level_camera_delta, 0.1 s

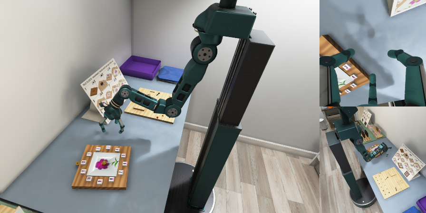R -195 776 801, -1 100 0, 90 1 44, 87, tips 0 -57 152, 43 25 153, -41 24 152. Base. Camera 857, 5 60 80, 100 -9 0

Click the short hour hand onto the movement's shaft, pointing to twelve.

R532501561500504499481t500508500i490494491m510494489 B500500500
